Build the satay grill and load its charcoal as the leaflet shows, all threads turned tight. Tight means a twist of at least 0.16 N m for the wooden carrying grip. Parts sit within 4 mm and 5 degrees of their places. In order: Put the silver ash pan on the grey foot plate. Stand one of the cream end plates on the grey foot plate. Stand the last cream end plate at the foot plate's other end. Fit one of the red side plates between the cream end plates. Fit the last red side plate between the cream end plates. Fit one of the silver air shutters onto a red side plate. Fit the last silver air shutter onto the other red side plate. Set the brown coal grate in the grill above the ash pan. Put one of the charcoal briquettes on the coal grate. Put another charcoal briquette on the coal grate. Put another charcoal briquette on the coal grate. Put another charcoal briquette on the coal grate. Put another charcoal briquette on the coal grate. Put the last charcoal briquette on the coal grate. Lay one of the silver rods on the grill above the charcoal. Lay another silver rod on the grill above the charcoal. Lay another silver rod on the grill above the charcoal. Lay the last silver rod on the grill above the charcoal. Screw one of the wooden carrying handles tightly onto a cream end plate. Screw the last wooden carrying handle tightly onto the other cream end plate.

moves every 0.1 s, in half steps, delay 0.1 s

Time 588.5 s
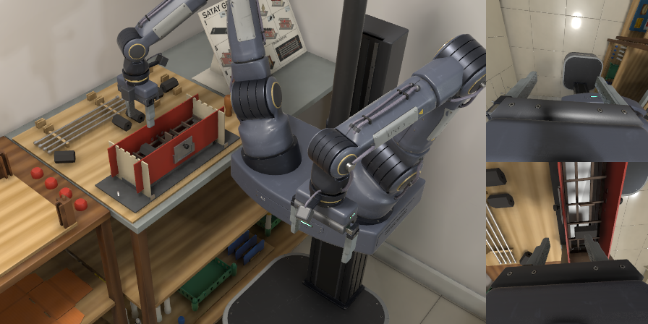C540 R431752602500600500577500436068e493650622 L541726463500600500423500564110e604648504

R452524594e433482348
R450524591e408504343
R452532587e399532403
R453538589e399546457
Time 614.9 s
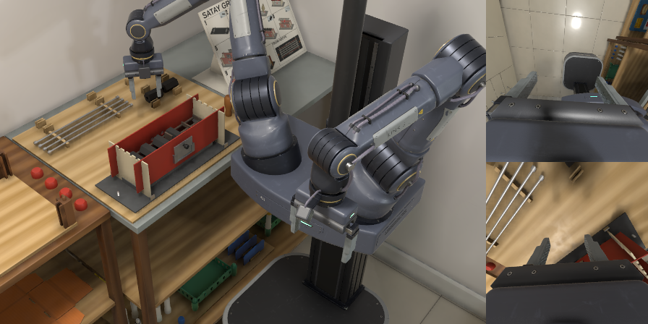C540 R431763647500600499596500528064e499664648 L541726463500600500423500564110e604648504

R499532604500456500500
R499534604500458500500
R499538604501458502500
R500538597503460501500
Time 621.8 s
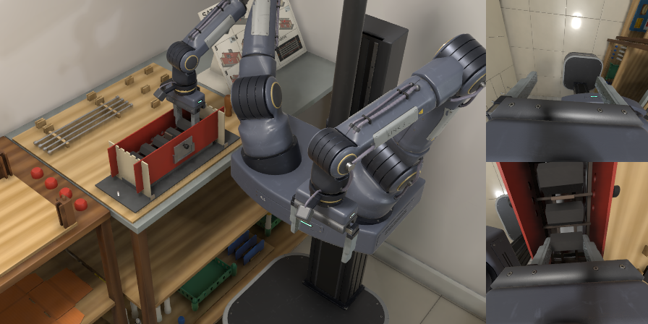C540 R463771614500600500423500564054e514674659 L541726463500600500423500564110e604648504

hold
hold
R502500499500500500510
R502500499500500500507
hold
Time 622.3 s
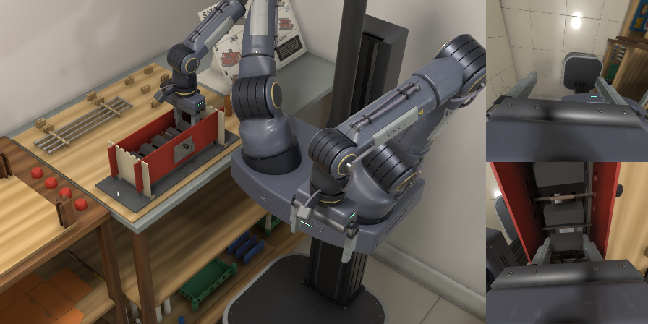C540 R463771614500600500423500564054e514674659 L541726463500600500423500564110e604648504

hold
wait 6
R501500502
hold
hold
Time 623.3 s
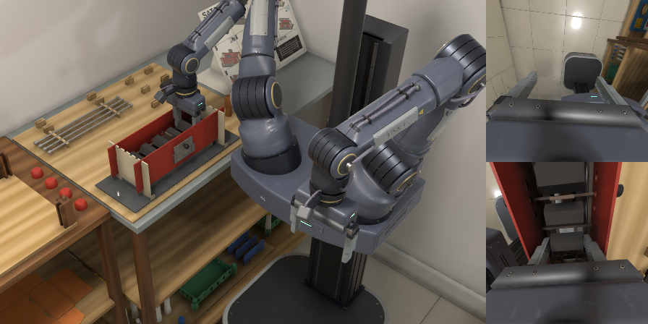C540 R463771614500600500423500564061e514674659 L541726463500600500423500564110e604648504

R500500500
hold
R500496500
R500476500
R502452499e531504500
R502436499e538508503
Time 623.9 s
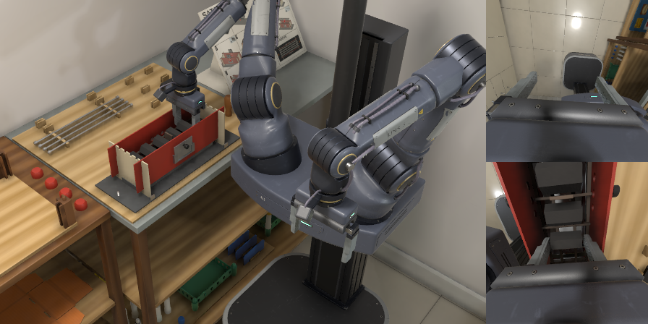C540 R463767614500600500423500564061e518674659 L541726463500600500423500564110e604648504

R501432502e536510504
R500426504500502500500e534508501
R497426513500508500507e533508499
R493440530500518500500
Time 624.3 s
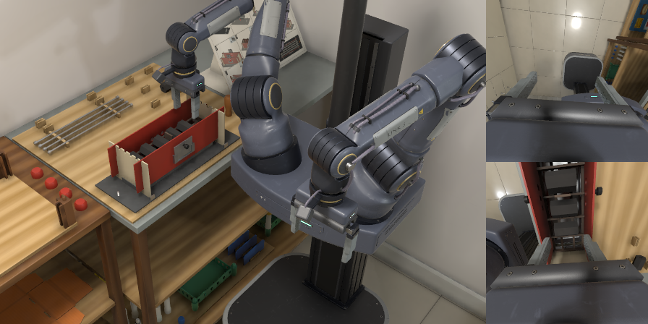C540 R463752615500600500425500566061e525676659 L541726463500600500423500564110e604648504

R486458552500530500500
R482482574500542500500
R478502588500550500500e518494491
R475518596500554500500e508494494
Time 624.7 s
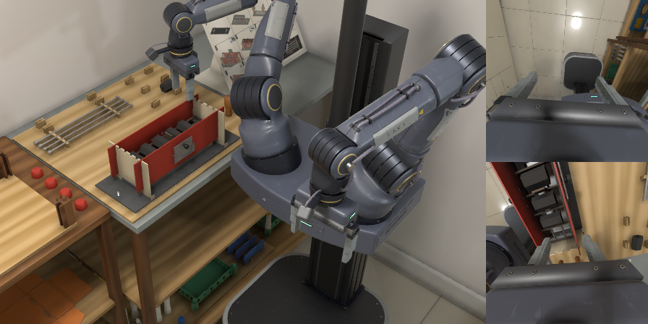C540 R459747629500600500446500584061e531676657 L541726463500600500423500564110e604648504

R474528599502554499500e495494496
R476536598502554499500e487494497
R476540598503556501500e479498504
R475542596501556502500
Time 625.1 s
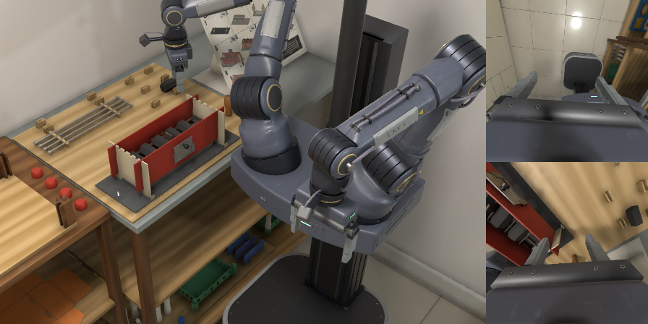C540 R454754650500600500483500599068e529675657 L541726463500600500423500564110e604648504

R475544596501554502500
R473546597501556502500
R473548597503554501500
R474546594502554499500e459534530
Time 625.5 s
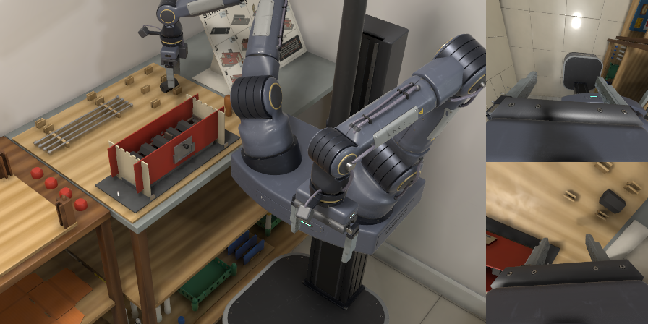C540 R448764670500600500523500597068e521678661 L541726463500600500423500564110e604648504

R474546594500554500500e463544533
R474546594501554502500e460548532
R476544589503550501500
R481534568503540501500
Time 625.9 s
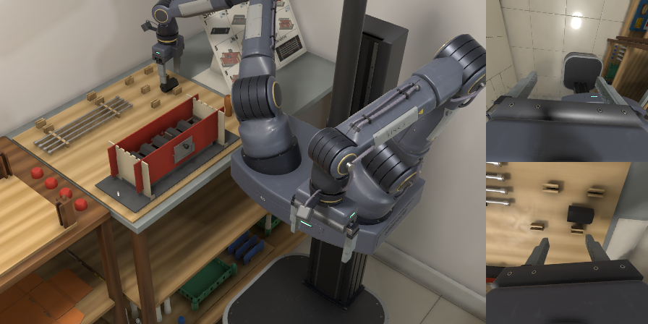C540 R443774690500600500557500582068e513687667 L541726463500600500423500564110e604648504

R487522545501528502500
R493510522501514502500
hold
R500498500
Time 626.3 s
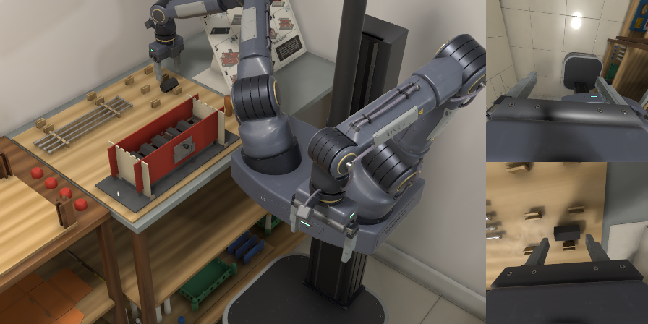C540 R441777696500600500568500574068e510691669 L541726463500600500423500564110e604648504

hold
R502502499
R502522499
R502542499
R502548499
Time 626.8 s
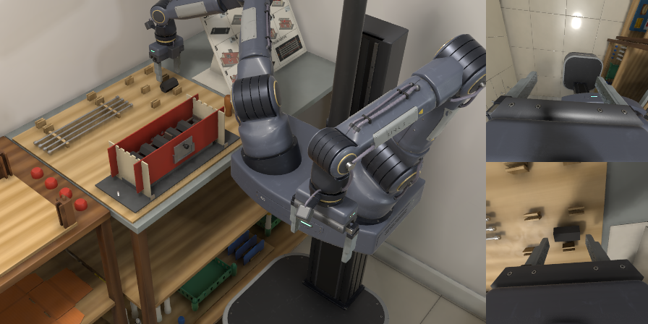C540 R442780696500600500567500574068e510693670 L541726463500600500423500564110e604648504

R503542496
R501522497
R502506499
hold
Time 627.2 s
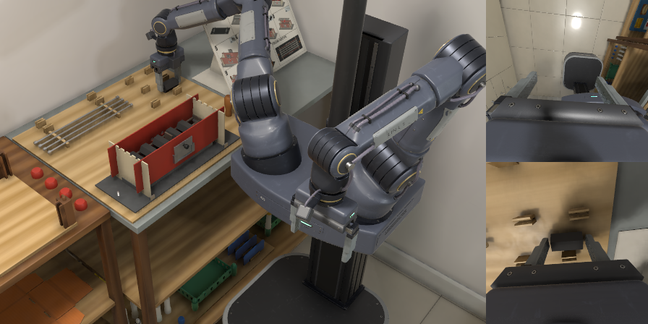C540 R442787696499600500567500574068e509696672 L541726463500600500423500564110e604648504

R502498499500500500460
R502498499500500500460
R502498499500500500460
hold
R502498499500500500460
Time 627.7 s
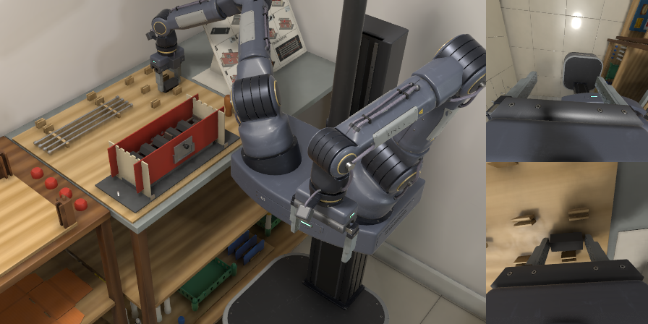C540 R442787696500600500567500574054e509696672 L541726463500600500423500564110e604648504

R502498499500500500490
R502498499500500500490
R501498497500500500490
hold
hold
R500498500
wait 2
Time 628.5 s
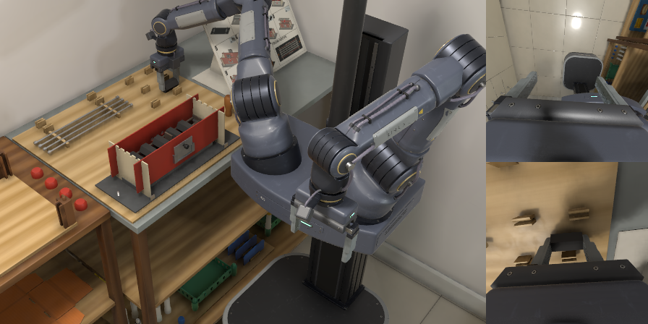C540 R442787696500600500567500574054e509696672 L541726463500600500423500564110e604648504

hold
R503474496500502500500
R506446490500506500500
R512424476502514499500
R517414458500524500500
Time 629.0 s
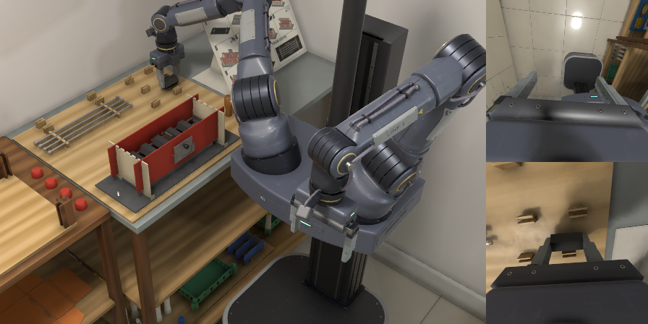C540 R442780695500600500570500572054e511689668 L541726463500600500423500564110e604648504

R523418439500534500500
R530426426498544501500e531422446
R535436415500550500500e531418437
R538448411498552501500
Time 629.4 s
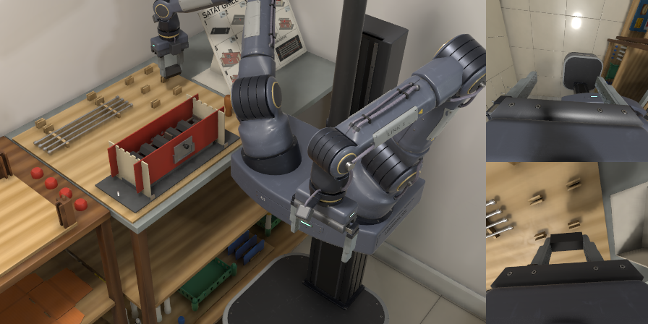C540 R447764682499600501586500551054e517672657 L541726463500600500423500564110e604648504

R538456407497556499500
R538462407497556499500
R538468407500556500500e522442417
R539474408500556500500e530458426
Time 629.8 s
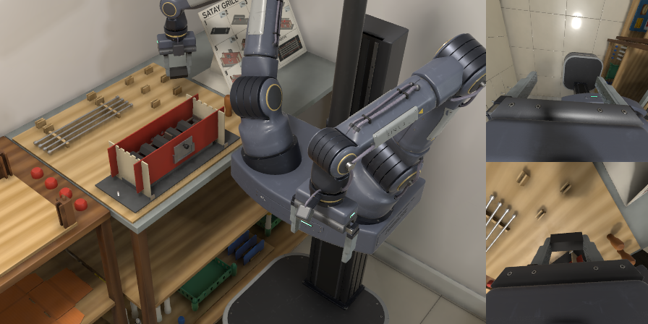C540 R455755663500600501599500514054e521657640 L541726463500600500423500564110e604648504

R539478408498556501500e536468434
R538480407498556501500e542478442
R537482409498556501500e548488453
R539484408498556501500e550494457
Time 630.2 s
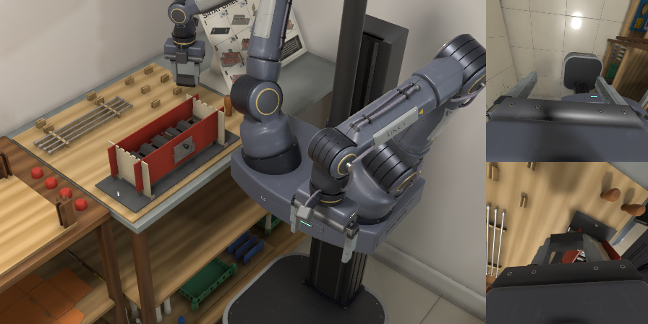C540 R463751643500600501596500474054e530652627 L541726463500600500423500564110e604648504

R536490412498554501500e545496461
R533500420500548500500e537498467
R521510444498534501500
R512516467498520501500
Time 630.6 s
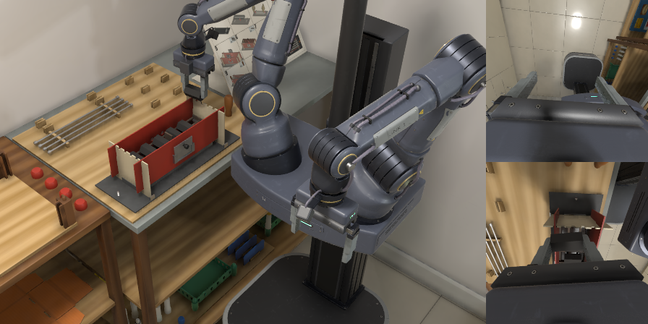C540 R470750626500600501581500441054e537651620 L541726463500600500423500564110e604648504

R504512487498510501500
hold
hold
hold
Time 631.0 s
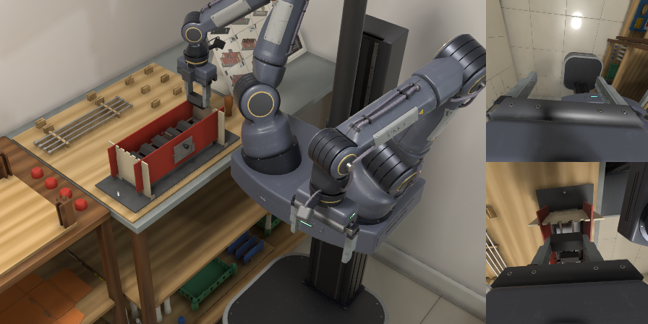C540 R471752623500600500576500436054e536651619 L541726463500600500423500564110e604648504

hold
R500524500
R500548500
R500566500
R501572502
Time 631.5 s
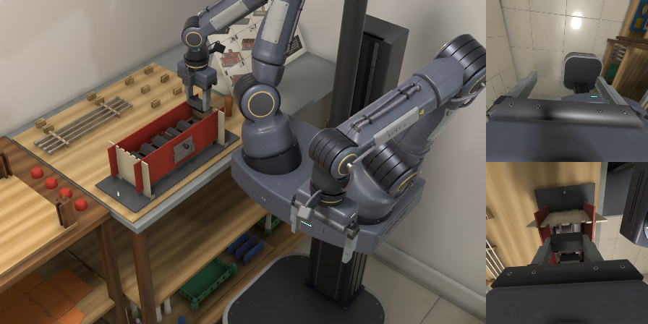C540 R471759623500600500577500436054e528648619 L541726463500600500423500564110e604648504

R503564501
R501546502
R501522502
hold
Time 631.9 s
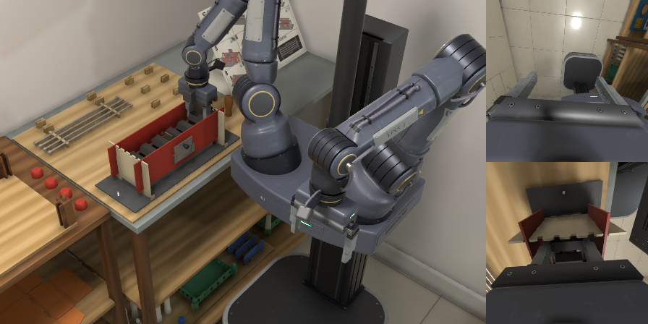C540 R471771623500600500577500436054e513647618 L541726463500600500423500564110e604648504

R502500499500500500500
hold
hold
R501500502500500500510
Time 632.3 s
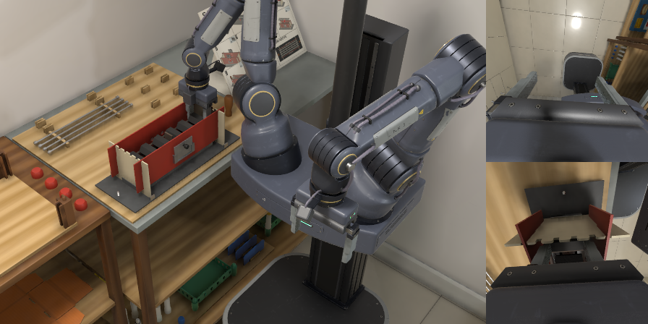C540 R471771623500600500577500436054e513646618 L541726463500600500423500564110e604648504

R501500502500500500507
hold
hold
hold
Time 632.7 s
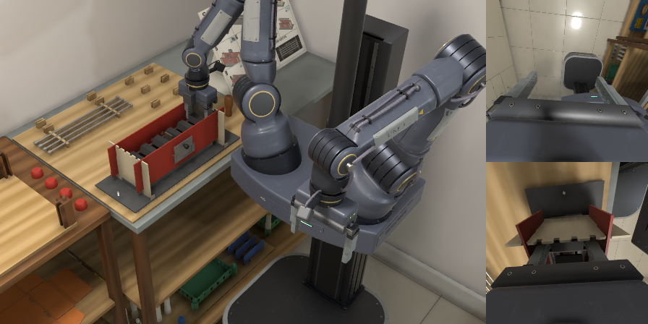C540 R471771623500600500577500436061e512647618 L541726463500600500423500564110e604648504

hold
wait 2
R502474499
R502450499e581510513
R502432499e599516513
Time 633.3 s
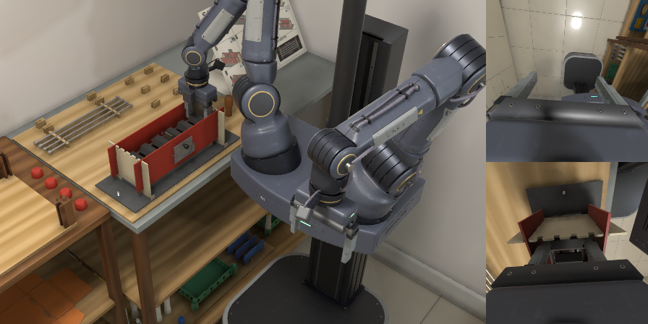C540 R471766623500600500577500436061e521647619 L541726463500600500423500564110e604648504

R498428501
R493432499
R482442500499500498460
R453462500499500498460
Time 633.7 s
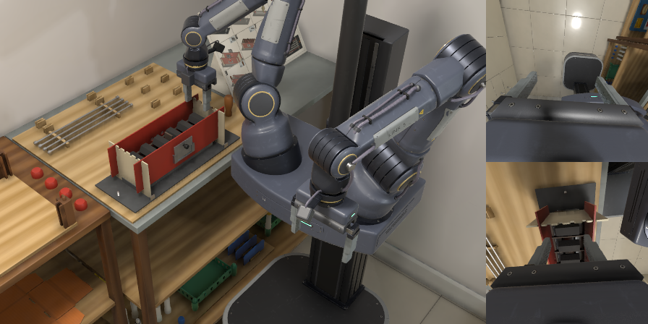C540 R469752623500600500577500436061e534650620 L541726463500600500423500564110e604648504

R423478499500500500460
R400498497
R391512497500500500466
R387524499
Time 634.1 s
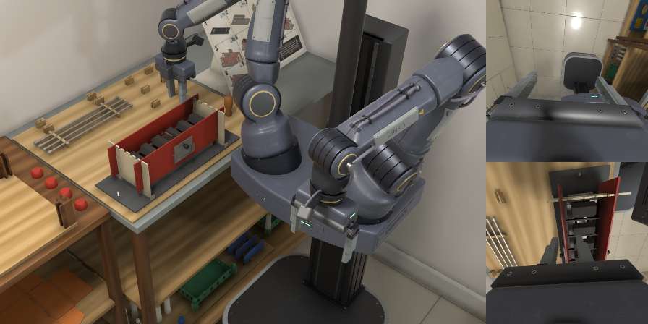C540 R450751623501600500577500436021e513647619 L541726463500600500423500564110e604648504

R389528498
R389532498
R392532499
R391536502
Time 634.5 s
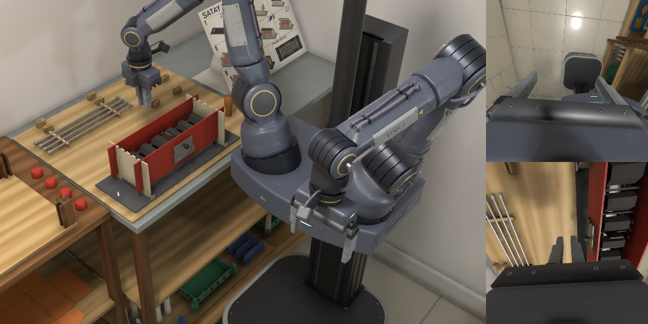C540 R427758622501600500577499436013e485649610 L541726463500600500423500564110e604648504

R393536501
R393538501
R394538498
R393538501
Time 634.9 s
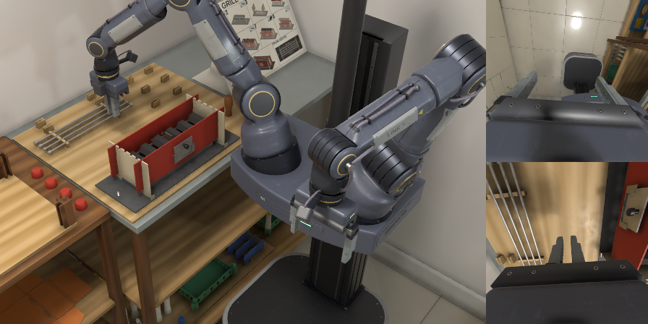C540 R404766622501600500577499436013e462659602 L541726463500600500423500564110e604648504

R395538502499500503500
R399540500
R406542501
R426538500
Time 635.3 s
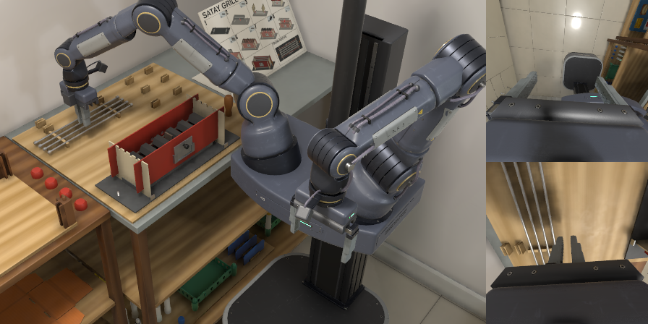C540 R380776621501600500577499436013e445675600 L540726463500600500423500564110e604648504

R453528501
R479514502
hold
hold
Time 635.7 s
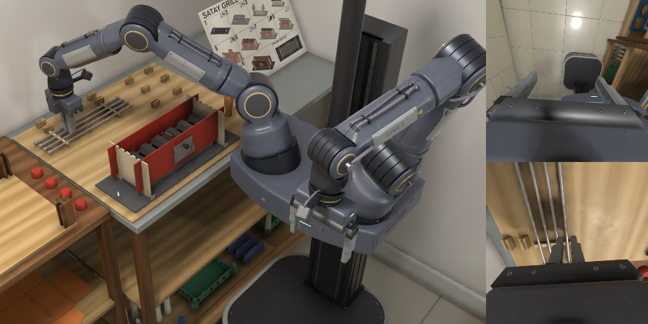C540 R376779621501600500577500436013e441682600 L541726463500600500423500564110e604648504

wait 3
R503496501
hold
R504496500
hold
hold
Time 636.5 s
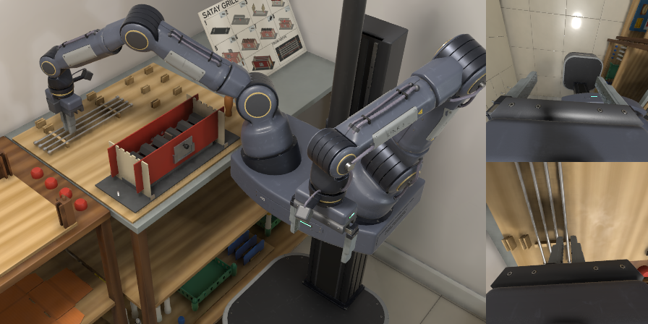C540 R376778621500600500577500436013e441682600 L540726463500600500423500564110e604648504

R515490517
R531482534
R544478551
R551484555
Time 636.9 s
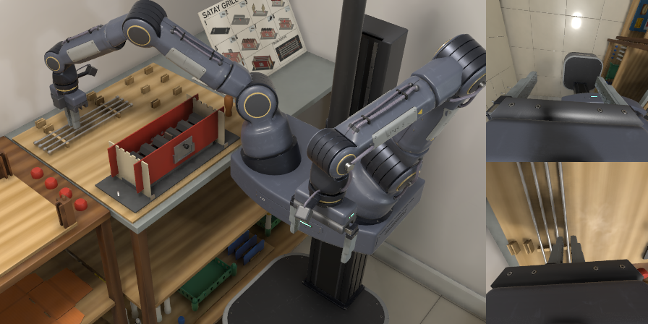C540 R381776627500600500577500436013e444678602 L540726463500600500423500564110e604648504

R543502550
R534522536
R521542523
R511550512
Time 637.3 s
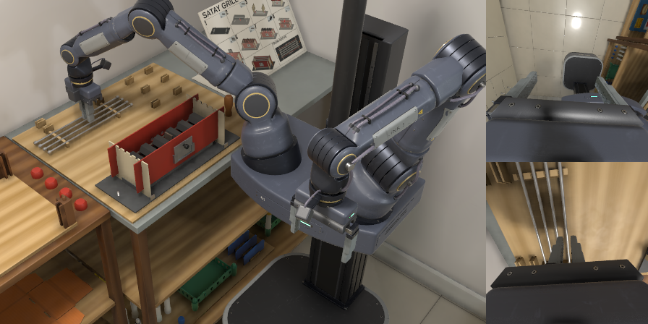C540 R388780636500600500577500436013e445677606 L540726463500600500423500564110e604648504

R507546505
R503534501501500502500
R502518499
R503504501
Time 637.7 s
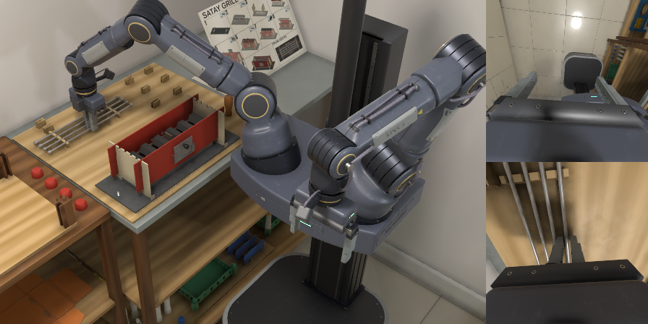C540 R388788636500600500577500436013e443681607 L540726463500600500423500564110e604648504

hold
R503496501500500500487
hold
hold
hold
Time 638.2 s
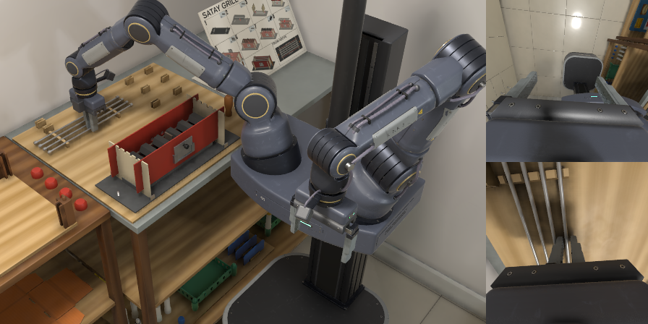C540 R388788636500600500577500436012e443681607 L540726463500600500423500564110e604648504

hold
hold
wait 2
R504474498
R507446496
